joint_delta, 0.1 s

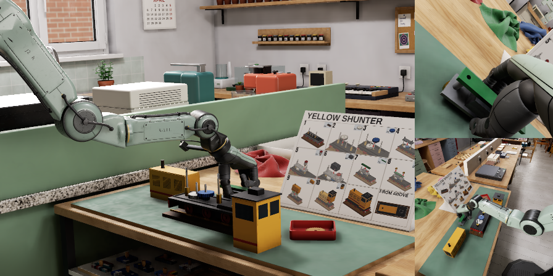R joints 24 26 62 4 -51 -20, 705 -263 39, -2 -14 -99, 99 -15 0, 40, tips 20 27 148, 31 87 150, 8 87 150, -13 49 76. Torso joints 787. Camera -829 -1331 532, 78 60 -17, 60 -80 -4

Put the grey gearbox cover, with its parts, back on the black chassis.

R500494542498466503485t503527492i499485497m500484495r500500497
